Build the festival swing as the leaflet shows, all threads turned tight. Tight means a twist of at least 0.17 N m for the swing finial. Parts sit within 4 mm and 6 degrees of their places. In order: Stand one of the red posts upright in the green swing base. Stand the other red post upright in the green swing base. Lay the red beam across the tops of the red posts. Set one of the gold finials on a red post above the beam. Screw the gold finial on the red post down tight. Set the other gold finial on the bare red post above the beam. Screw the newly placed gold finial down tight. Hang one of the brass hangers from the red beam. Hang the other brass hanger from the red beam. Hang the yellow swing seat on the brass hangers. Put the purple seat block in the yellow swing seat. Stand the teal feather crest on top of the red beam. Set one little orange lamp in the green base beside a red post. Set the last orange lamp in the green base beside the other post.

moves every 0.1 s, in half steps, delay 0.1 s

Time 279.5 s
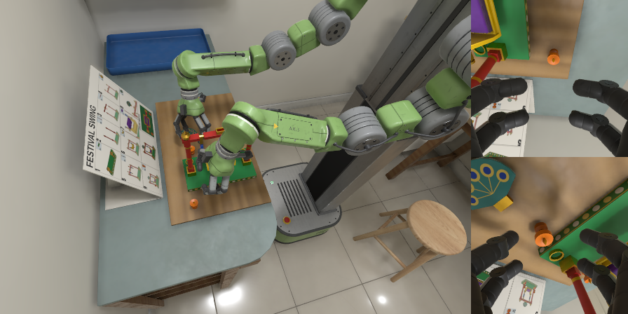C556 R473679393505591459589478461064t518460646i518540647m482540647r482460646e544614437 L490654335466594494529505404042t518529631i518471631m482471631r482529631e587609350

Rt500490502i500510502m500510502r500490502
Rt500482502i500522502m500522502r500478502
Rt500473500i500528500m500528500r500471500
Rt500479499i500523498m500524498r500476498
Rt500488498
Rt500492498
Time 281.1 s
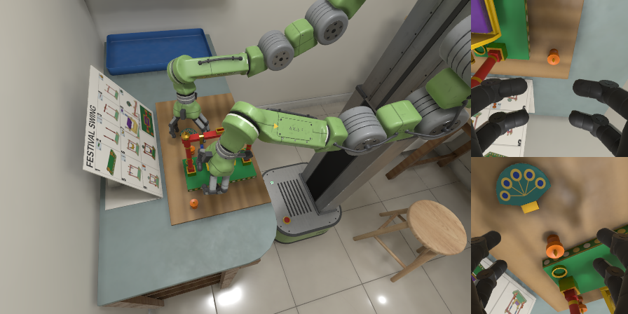C556 R469681396503598481599494487099t518442647i518556647m482557647r482443647e540611432 L490654335466594494529505404042t518529631i518471631m482471631r482529631e587609350

R491502509524470506500t500507500i500489497m500489497r500511498
R494502506514482503500t500508500i500489492m500489492r500511493
Rt500508499i500488486m500487486r500512487
Rt500508496i500488487m500488487r500512486
Rt500509493i500489492m500489492r500511491
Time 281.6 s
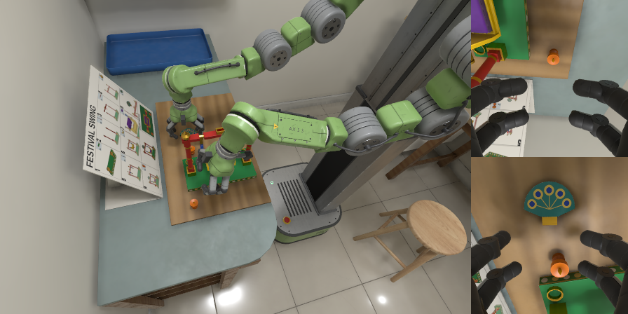C556 R466682399500600499599500511068t518453647i518537639m482537639r482462640e537608427 L490654335466594494529505404042t518529631i518471631m482471631r482529631e587609350

Rt500509490i500496497m500497497r500508496
Rt500512488i500497499m500497499r500502499
Rt500511491i500497499m500497499r500503499
Rt500508495
Rt500502501
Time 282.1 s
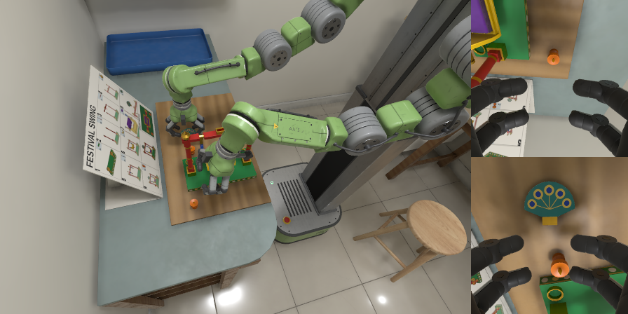C556 R466682399500600499599500510041t518470632i518527631m482527631r482473631e537608427 L490654335466594494529505404042t518529631i518471631m482471631r482529631e587609350

Rt500499503i500491497m500491497r500509497
Rt500495500i500499500m500499500r500501500
Rt500503498m500501501r500498501
hold
hold
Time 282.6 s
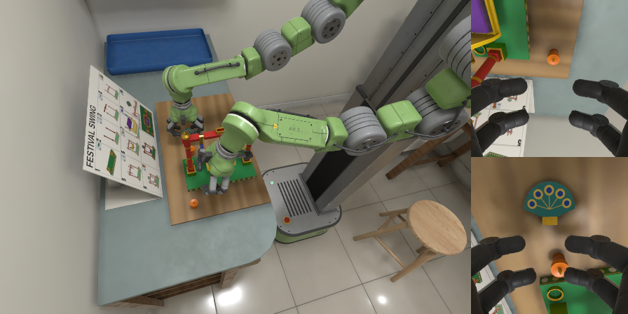C556 R466682399500600499599500510037t518470632i518523630m482523630r482477630e537608427 L490654335466594494529505404042t518529631i518471631m482471631r482529631e587609350

hold
hold
hold
R504514500502500500500
R504534500
R504548500
